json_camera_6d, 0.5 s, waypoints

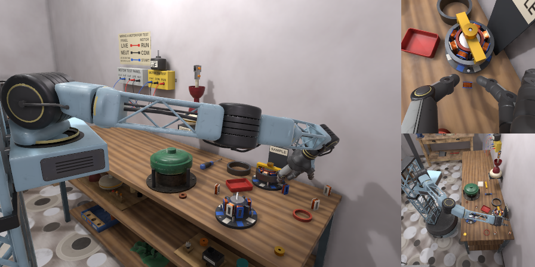R 390 203 1114, -27 67 69, 90 -9 43, 37, tips 0 -31 176, 30 122 159, 0 29 178, -30 125 157. Base. Camera 583, 3 -96 -29
{"arm": {"position": [0.390, 0.203, 1.114], "rotation": [-0.348, -0.738, 0.578, 0.899, -0.089, 0.428], "gripper": 0.037, "thumb": [0.000, -0.031, 0.176], "index": [0.030, 0.122, 0.159], "middle": [0.000, 0.029, 0.178], "ring": [-0.030, 0.125, 0.157]}, "base": [0.000, 0.000, 0.000]}

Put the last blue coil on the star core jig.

{"arm": {"position": [0.391, 0.222, 1.113], "rotation": [-0.342, -0.738, 0.581, 0.903, -0.088, 0.421], "gripper": 0.037, "thumb": [0.000, -0.031, 0.176], "index": [0.030, 0.125, 0.156], "middle": [0.000, 0.028, 0.178], "ring": [-0.030, 0.124, 0.157]}, "base": [0.000, 0.000, 0.001]}
